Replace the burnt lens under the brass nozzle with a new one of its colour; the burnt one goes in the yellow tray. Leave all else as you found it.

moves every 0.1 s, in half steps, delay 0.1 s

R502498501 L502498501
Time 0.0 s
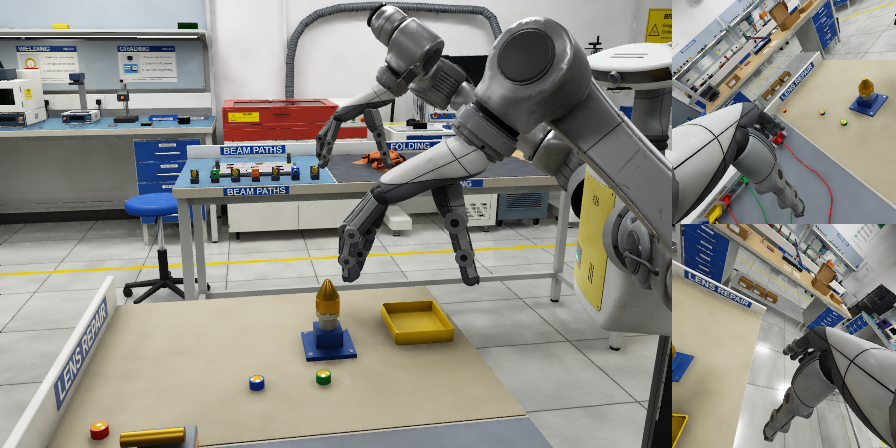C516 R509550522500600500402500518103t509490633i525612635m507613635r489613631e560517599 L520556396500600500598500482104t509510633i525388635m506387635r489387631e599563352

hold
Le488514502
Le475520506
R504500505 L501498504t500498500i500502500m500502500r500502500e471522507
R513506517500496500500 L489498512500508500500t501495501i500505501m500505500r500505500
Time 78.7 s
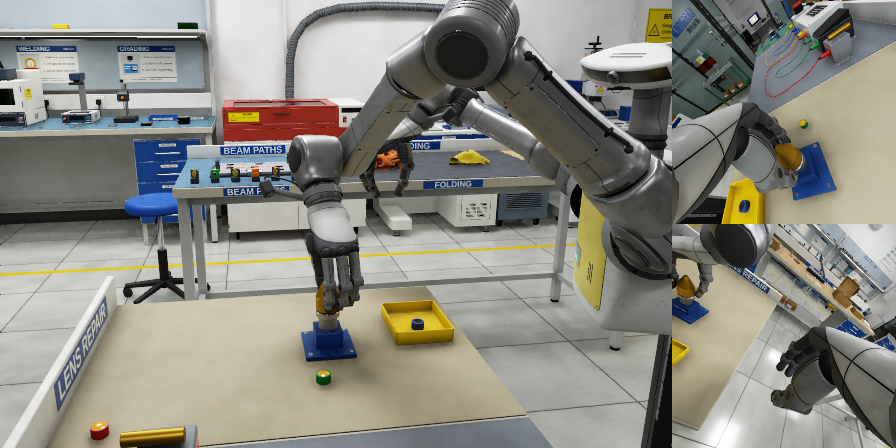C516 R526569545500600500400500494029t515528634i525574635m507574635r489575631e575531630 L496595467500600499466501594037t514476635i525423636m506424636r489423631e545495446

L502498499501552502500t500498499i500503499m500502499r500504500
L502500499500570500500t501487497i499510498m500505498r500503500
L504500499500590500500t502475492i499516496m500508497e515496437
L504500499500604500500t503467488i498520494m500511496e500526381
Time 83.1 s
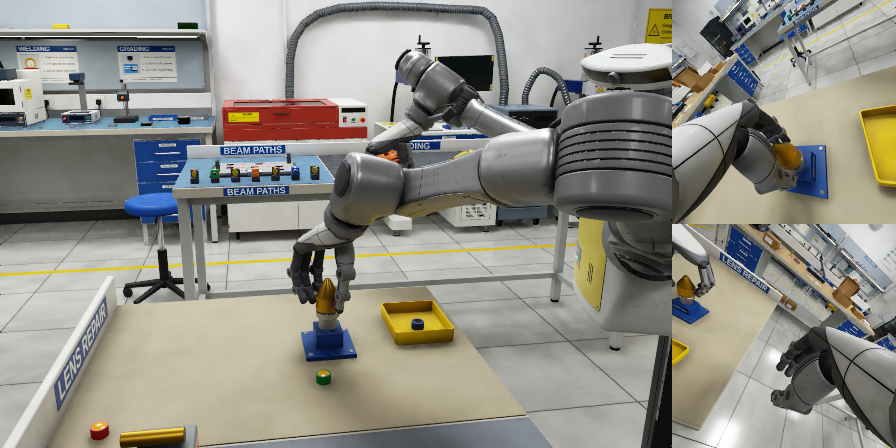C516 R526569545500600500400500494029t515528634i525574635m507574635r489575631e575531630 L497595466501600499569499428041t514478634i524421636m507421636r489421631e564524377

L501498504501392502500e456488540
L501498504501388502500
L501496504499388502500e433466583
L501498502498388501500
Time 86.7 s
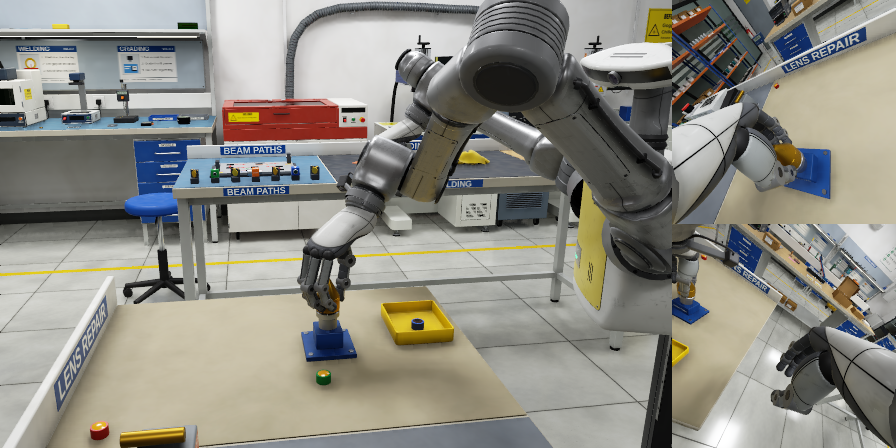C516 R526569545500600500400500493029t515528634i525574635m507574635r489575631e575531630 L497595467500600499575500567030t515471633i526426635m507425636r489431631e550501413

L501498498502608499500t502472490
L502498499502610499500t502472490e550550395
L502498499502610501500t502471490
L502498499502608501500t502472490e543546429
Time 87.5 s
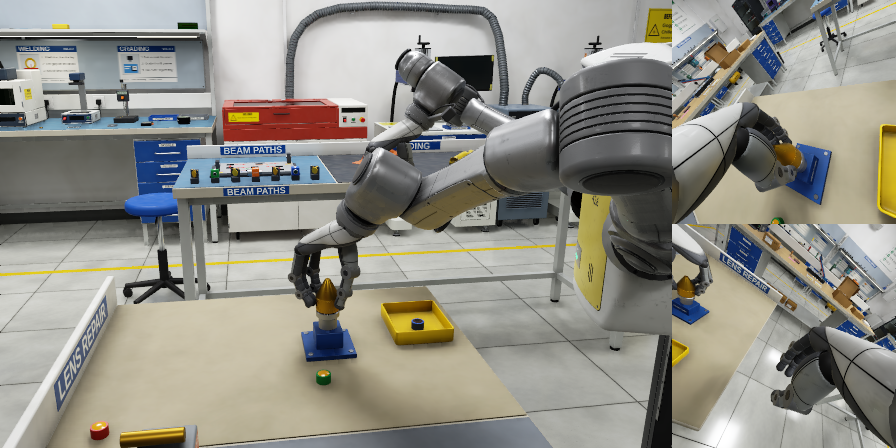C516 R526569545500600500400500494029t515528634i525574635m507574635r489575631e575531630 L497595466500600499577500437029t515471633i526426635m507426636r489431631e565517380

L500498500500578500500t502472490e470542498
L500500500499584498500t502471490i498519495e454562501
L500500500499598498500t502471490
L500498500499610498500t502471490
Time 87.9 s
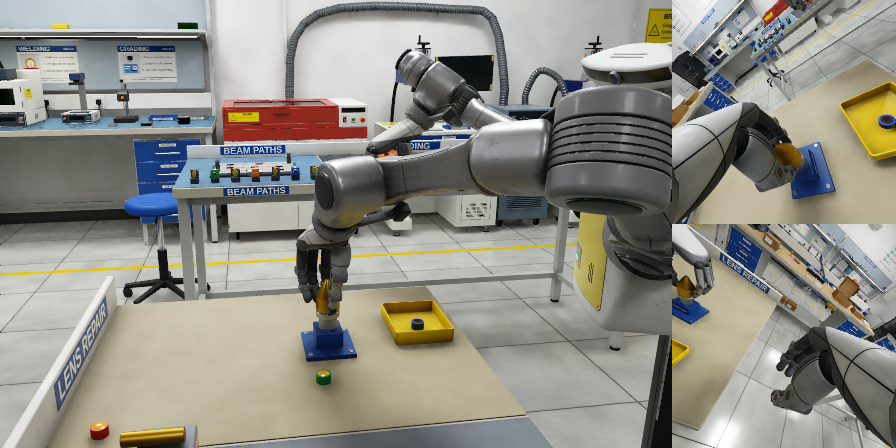C516 R527569545500600500400500494029t515528634i525574635m507574635r489575631e575531630 L496595466499600499532500405029t515471633i525426635m507426636r489431631e561524379

L501498502499614498500t502472490i497520494m500511496
L502498501499602498500t502473491
L502498501499582498500t502474491i497519494
L502498501498556499500t502474491e456512547
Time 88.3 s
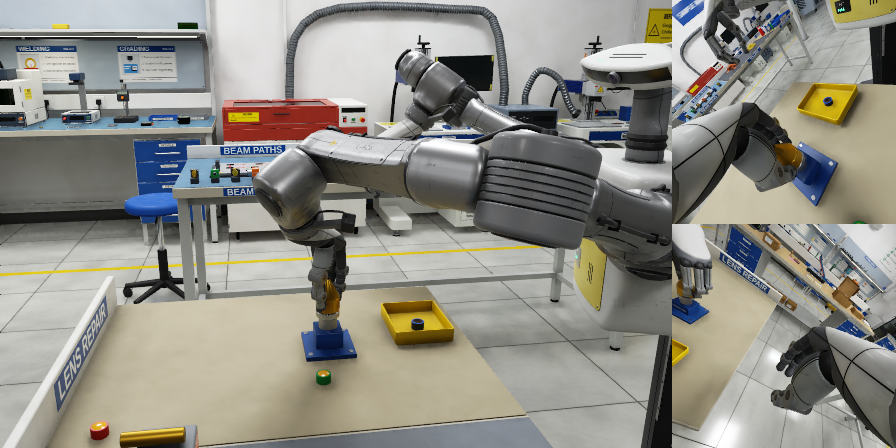C516 R526569545500600500400500494029t515528634i525574635m507574635r489575631e575531630 L496595466499600501459501409030t515471633i525425636m507425636r489431631e547533387

Lt502474491
Lt502474491
L502498501498502499500t502473491
Lt502473491
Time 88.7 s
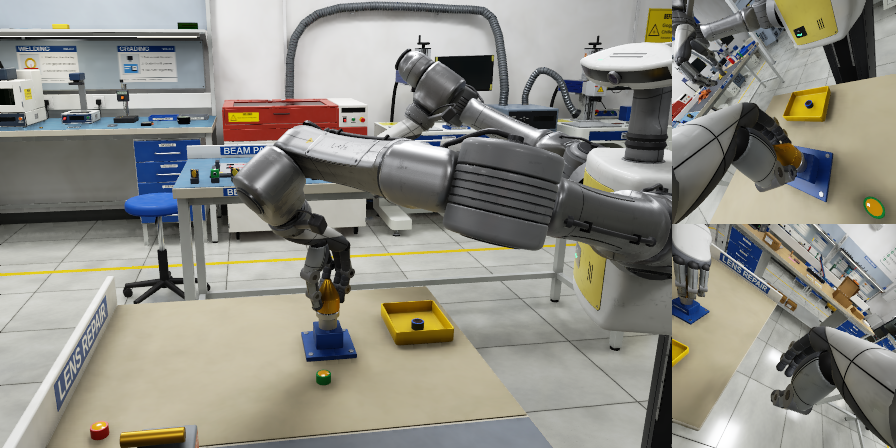C516 R526569545500600500400500493029t515528634i525574635m507574635r489575631e575531630 L496595466500600501438501421030t515471633i525425635m507426636r489431631e543534392

Lt502473491
L502498501498498501500t501486497i499510498m500505499
L502498501498494501500t500499500i500500501m500500501
L502498499500484500500t500501500i500499500m500499500r500499500
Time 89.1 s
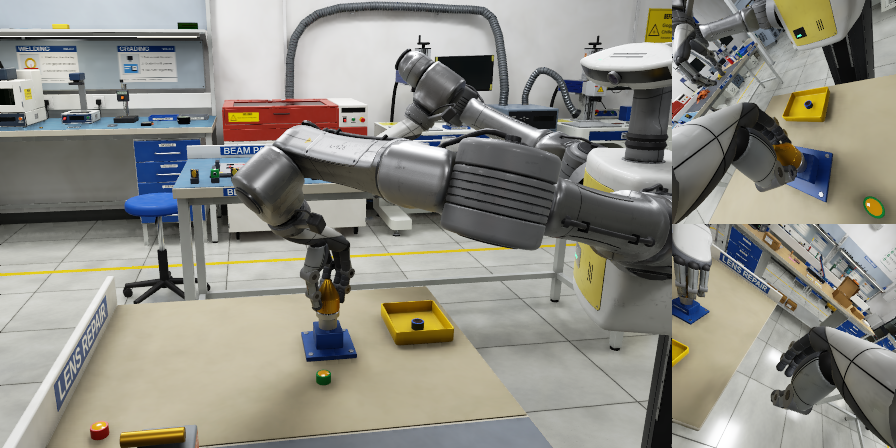C516 R526569545500600500400500494029t515528634i525574635m507574635r489575631e575531630 L496595466500600500438501422030t515472634i525425635m507426636r489431631e542534392

L502500499500472500500
L504500499500456500500t500500499i500499499m500499499r500498500
L504498499500438500500r500498500e539486463
L504498499501420502500t499504500i500495500m500496500r500495500
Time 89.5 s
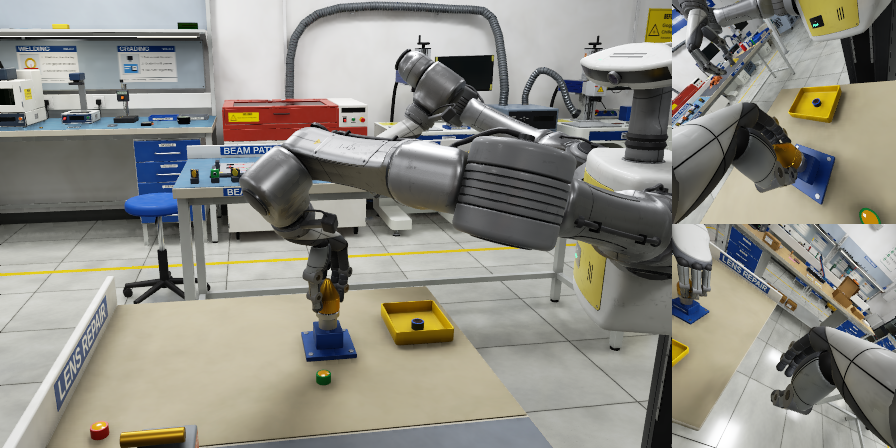C516 R526569545500600500400500494029t515528634i525574635m507574635r489575631e575531630 L496595467500600500454500411034t515474634i525423636m507424636r489430631e545534389

L504496499501402502500r500492500e563468454
L504496499501398502500r500492500
L504496501501404502500i500501500m499500500e553460476
L505498503501412502500m500501500
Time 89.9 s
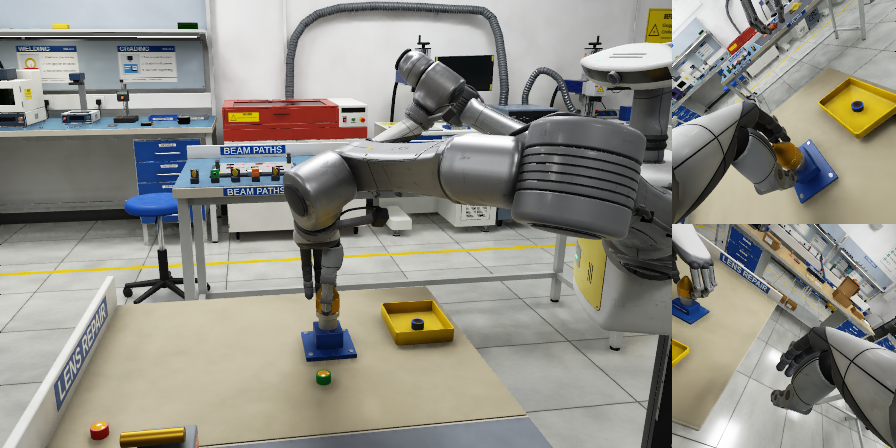C516 R526569545500600500400500494029t515528634i525574635m507574635r489575631e575531630 L496595466500600499516499401042t514478634i525419636m507420636r489422631e558528380

L506498505501414502500
L506498505501414502500i500501500
L505498503502410501500e497494505
L502498501501402502500
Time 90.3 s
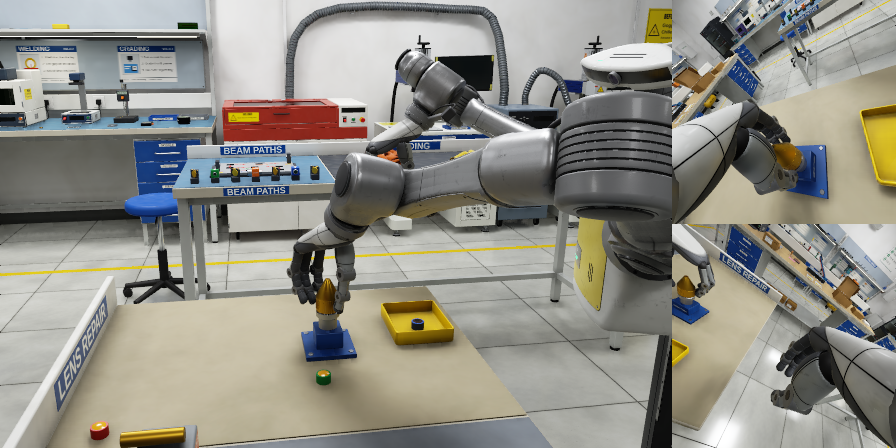C516 R526569545500600500400500494029t515528634i525574635m507574635r489575631e575531630 L497595466501600499570498428041t514478634i525420636m507421636r489420631e563524377

L503496503501394502500
L502498506499390502500e442478563
L501498504499390502500
L501498504498388501500e432458602
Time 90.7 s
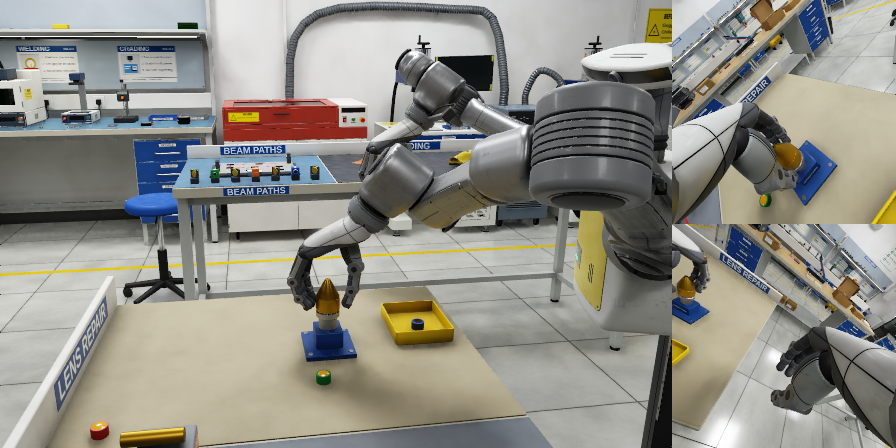C516 R526569545500600500400500494029t515528634i525574635m507574635r489575631e575531630 L497595466501600501600499492041t514478634i525421636m507421636r489420631e557521384

L501498502498388501500
L501496502496388499500
L502498501496390499500e450470613
L502496501496390499500
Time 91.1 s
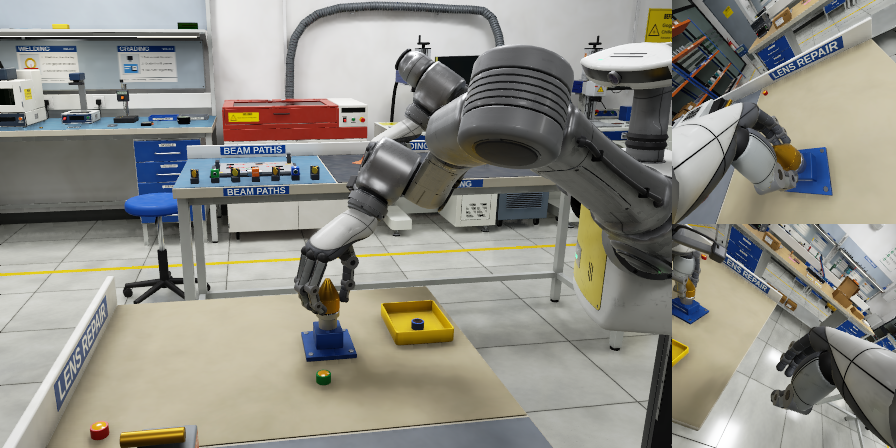C516 R526569545500600500400500494029t515528634i525574635m507574635r489575631e575531630 L496595467500600502576499565041t514478634i525421636m507421636r489420631e545514403

L502496501498394499500
L502498501497406497500e480478587
L504500501497418497500e494464592
L505498503497426497500e517432620
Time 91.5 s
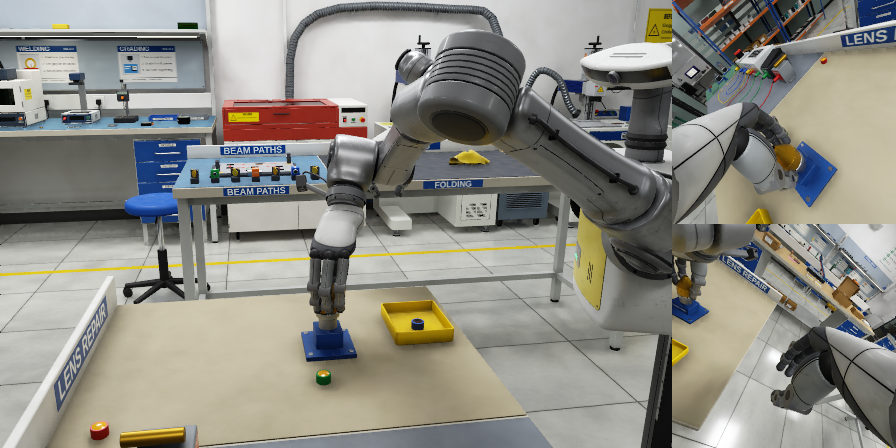C516 R526569545500600500400500494029t515528634i525574635m507574635r489575631e575531630 L496595467500600501513499599041t514478634i525421636m507421636r489420631e539510421

L504496501499432498500e530426635
L500492500501448502500e528446615
L500494500501474502500e512480561
hold
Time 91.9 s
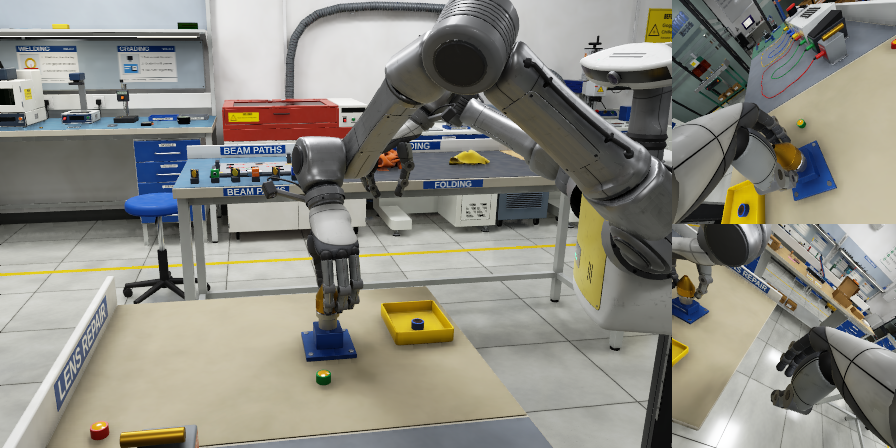C516 R526569545500600500400500494029t515528634i525574635m507574635r489575631e575531630 L497595467500600500469500595041t514478634i525421636m507421636r489420631e544496444

hold
hold
hold
L502498499498504501500i500502500m500502500r500501500
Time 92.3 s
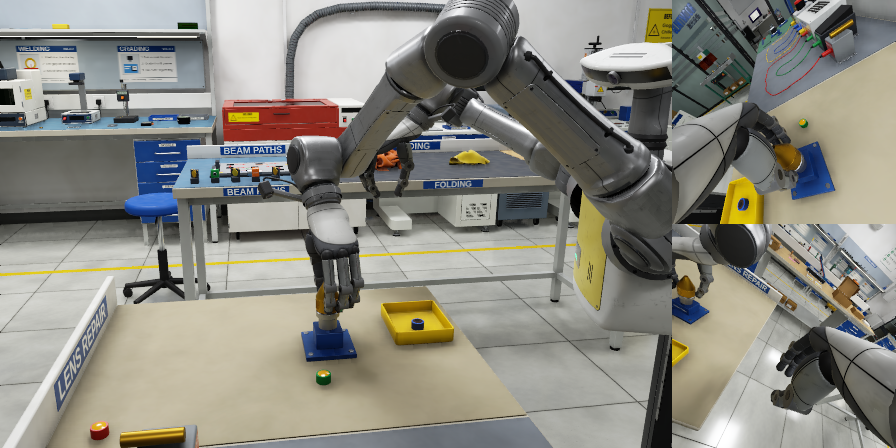C516 R526569545500600500400500493029t515528634i525574635m507574635r489575631e575531630 L496595467500600500463500593041t514478634i525421636m507421636r489420631e545496446

L502498499500510500500t501496501i500505500m500506500r500504500
L502498499500522500500t501493501i500506500r500508500
L504498499500534500500t502490501i500506500m500503500r500504500
L502498499500554500500t500495499i499504499m500502499r500505500
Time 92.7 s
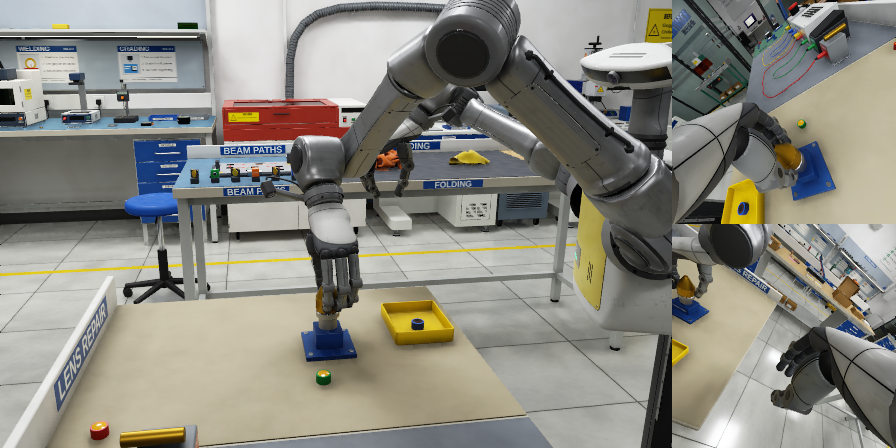C516 R526569545500600500400500493029t515528634i525574635m507574635r489575631e575531630 L496595467500600500470500596035t514475635i525424636m507424636r489424631e545495445

L502500499500572500500t501484495i499510497m500506498
L502500499500590500500t502473490i498517495m499510496e515494437
L504498499500598500500t502472490i498518495e501524391
L502498499502580501500t503470489i498521494m500513496r500502500e491542386
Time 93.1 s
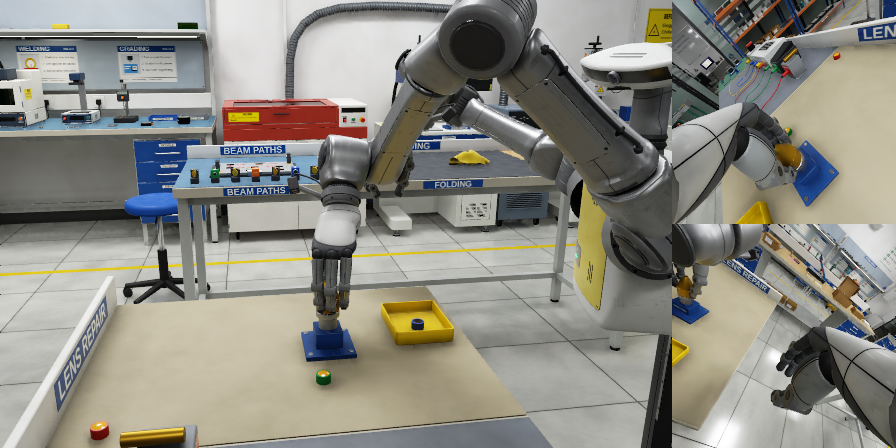C516 R526569545500600500400500493029t515528634i525574635m507574635r489575631e575531630 L497595467501600499509500600031t515472634i525425635m507425636r489429631e549493438

L501498498502554501500t502471489r500504500e492542411
L502496499502540501500t502470489
L501498502501536502500t502469489m500511496
L501498502501536502500t502470489i498520494
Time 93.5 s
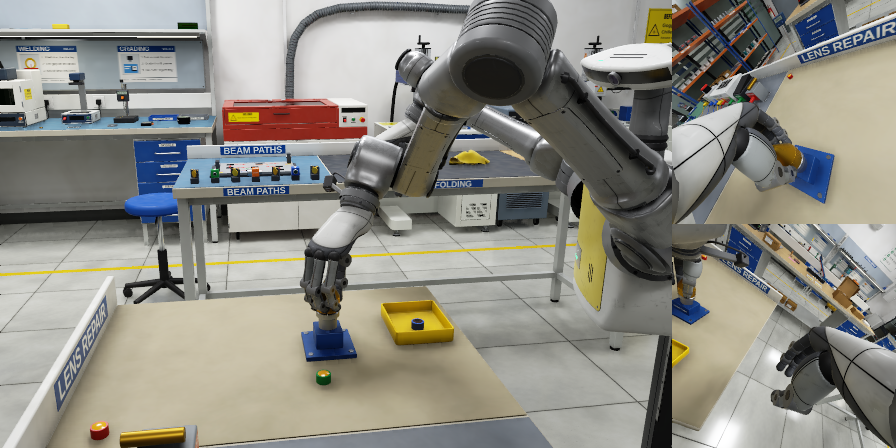C516 R526569545500600500400500494029t515528634i525574635m507574635r489575631e575531630 L497595467500600499560500580030t515472634i525426636m507426636r489432631e548499419

L502498501502540499500t502471490i498519494
L500498500502564499500t502473491m500510497e510544416
L500498500502588499500t502474492i497518495
L502496499502580499500t502474492
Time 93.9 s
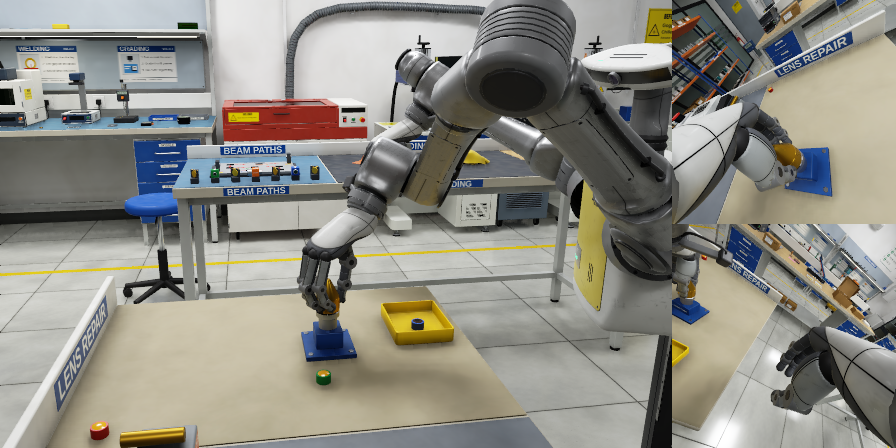C516 R526569545500600500400500493029t515528634i525574635m507574635r489575631e575531630 L497595467500600499578500563030t515472634i526426636m507426636r489433631e550503408

L502498499500554500500t502474492i498517495
L502498501500540500500t501475492
L502498501502536499500t501475492i498516495m500509497
L502498501502536499500t501475492
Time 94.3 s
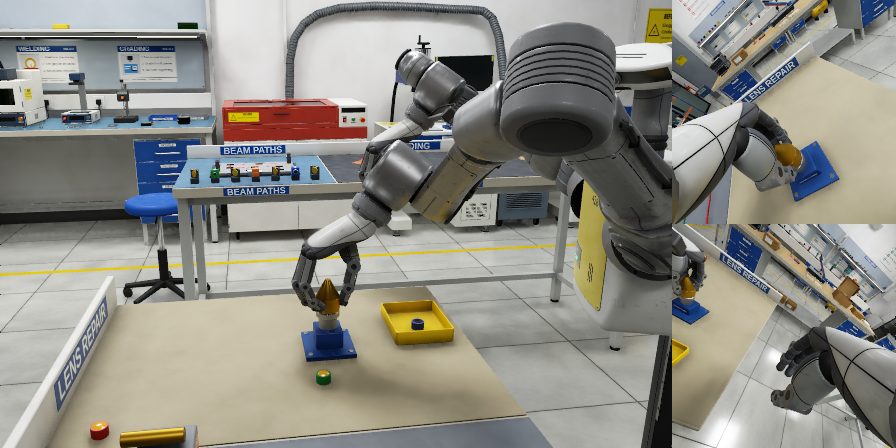C516 R526569545500600500400500494029t515528634i525574635m507574635r489575631e575531630 L497595466500600499598500518030t515472634i525426636m507426636r489433631e555511394

L502498501502540499500t501475493e518514470
L502498501502566499500t501475492i498517495
L502498501502590499500t501474492e533536444
L502498499500596500500t501474492
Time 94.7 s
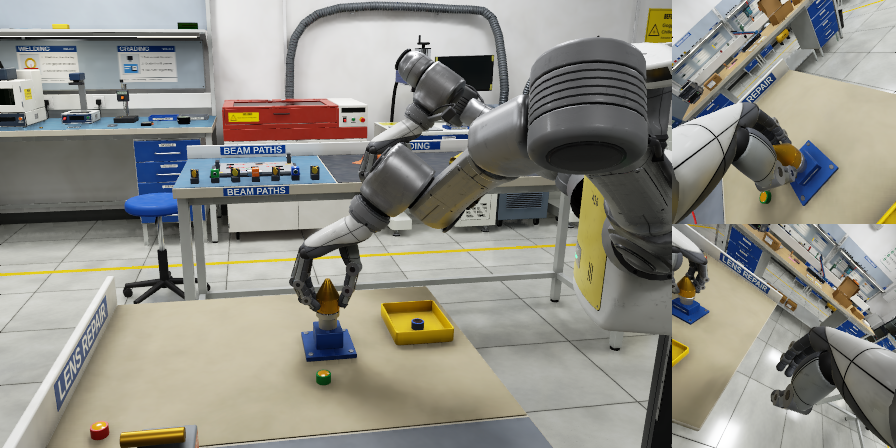C516 R526569545500600500400500493029t515528634i525574635m507574635r489575631e575531630 L497595466500600499598499482030t515473634i525426635m507426636r489433631e560514386

L504498499500588500500t501474491
L502498499500582500500t501473491m500510497
L502498499500578500500t501473491i498518495e489516499
L502498499500578500500t501473491e474542495
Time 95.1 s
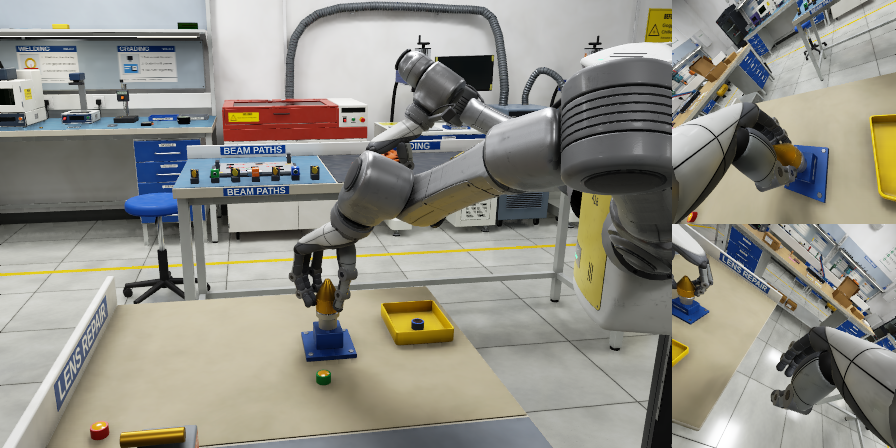C516 R526569545500600500400500494029t515528634i525574635m507574635r489575631e575531630 L497595466500600499573500432030t515472634i525426635m507426636r489433631e565517380

L502498499499584498500t501473491e456564499
L502498499499596498500t501474491
L502498501499606498500t501474492
L502498501499612498500t500475492
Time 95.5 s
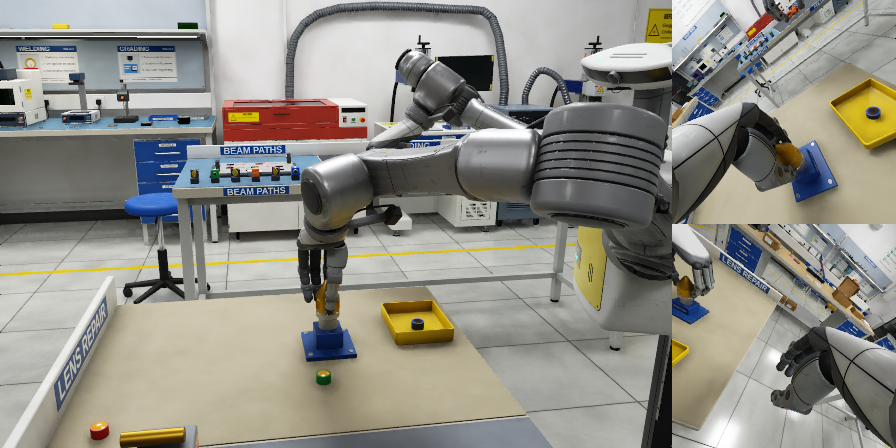C516 R526569545500600500400500494029t515528634i525574635m507574635r489575631e575531630 L496595466499600500516500401030t515471634i525425636m507426636r489433631e558527380

L502498501499606498500t500475492
L502498501498586499500t500475492i499518495
L504498501498558499500t500476492e456512547
L504498499498528499500t500476492i498517495
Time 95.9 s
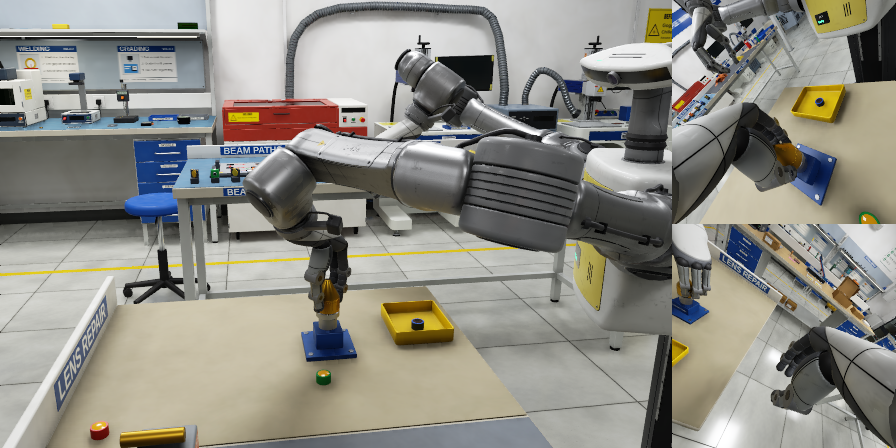C516 R526569545500600500400500493029t515528634i525574635m507574635r489575631e575531630 L496595467500600501448501415030t515472634i525426636m507426636r489433631e545534389

Lt500476492m500509496
Lt500476493
Lt500476493
Lt500486497i499509498m500505499
L504496499498496501500t500499500i500501500m500501500
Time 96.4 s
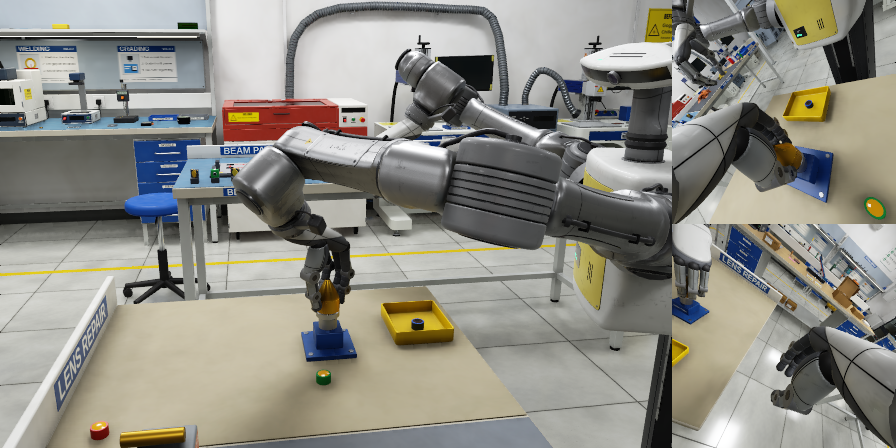C516 R526569545500600500400500494029t515528634i525574635m507574635r489575631e575531630 L496595467500600501438501422030t515472634i525426636m507426635r489433631e542534392

L504498499498486501500t500501500i500499500m500499500r500499500
L504498499498474501500
L502498499500458500500i500499500m500499500r500498500
L502498499500440500500t500500499i500499500r500498500
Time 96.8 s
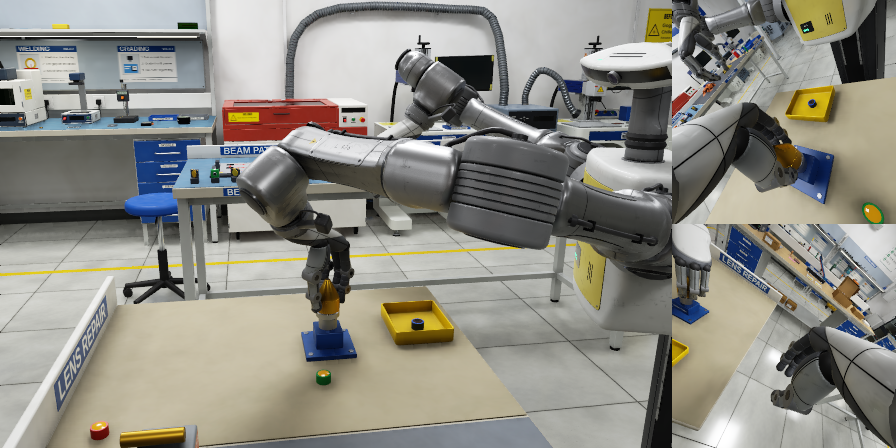C516 R526569545500600500400500493029t515528634i525574635m507574635r489575631e575531630 L496595466500600500445500416034t514475634i525424636m507425636r489432631e544534390

L504498499500420500500t499504500i500495500m500496500r500495500e550478458
L504498499500402500500i499495499m500495499r500491500
L504498499501398502500r500490500
L504498501501404502500t500501500i499500500m500499500e553464474
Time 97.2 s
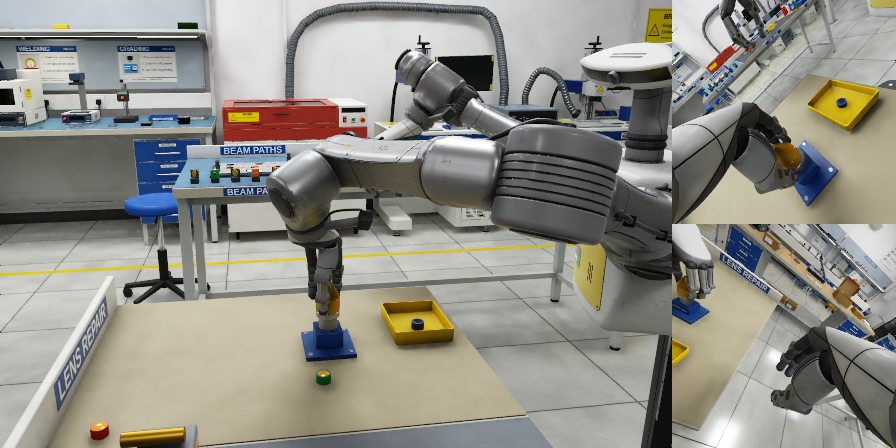C516 R526569545500600500400500493029t515528634i525574635m507574635r489575631e575531630 L496595466501600499496499400041t514477634i525420636m507421636r489427631e554530382

L505496503501412502500i500502500m500501500
L505496503501416502500
L505498503501418502500
L503498503501416504500e499492504
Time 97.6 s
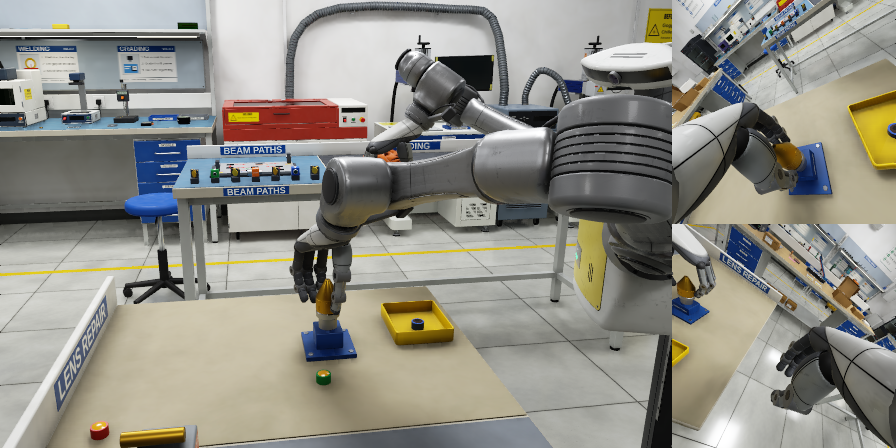C516 R526569545500600500400500494029t515528634i525574635m507574635r489575631e575531630 L497595466501600499557499418041t514478634i525421635m507420635r489420631e563524377

L503498503501404502500
L504498505501394502500
L502498506499390502500e445478560
L501498504499390502500
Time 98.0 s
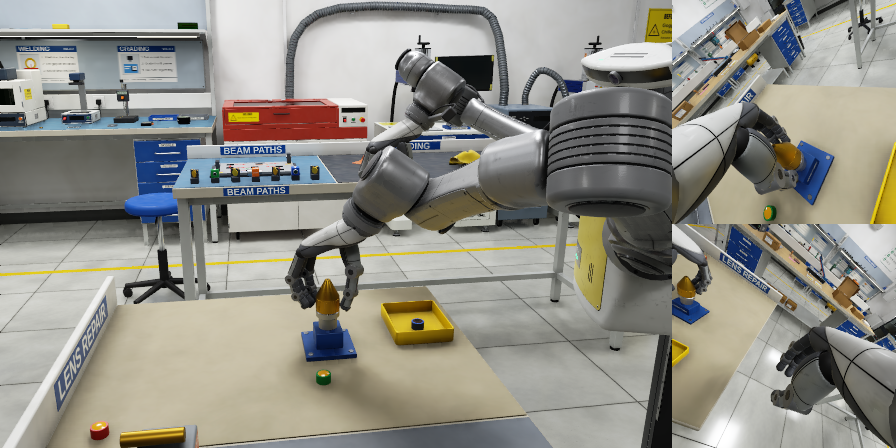C516 R526569545500600500400500494029t515528634i525574635m507574635r489575631e575531630 L497595466501600500595499470041t514478634i525421635m507420635r489420631e560523380

L501496502498390501500e434460599
L501498502498388501500
L501498502496388499500e441460616
L502498501496390499500
